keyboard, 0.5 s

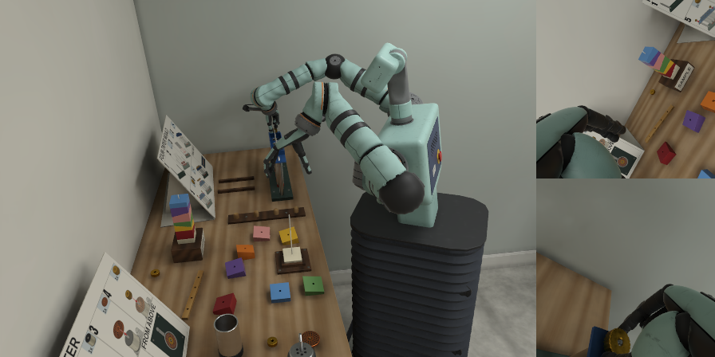R -38 698 1711, 0 100 0, 41 0 91, 13, tips 14 22 104, 13 57 105, 6 37 53. L 6 525 1008, 0 98 -21, 100 -1 -6, 81, tips 13 10 103, 18 -89 104, 3 -90 105. Base. Camera 1748, -4 47 88, 100 9 0

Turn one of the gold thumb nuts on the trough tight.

R> d1 f1 q32 z7 thumb 0 -5 0 index -1 6 0
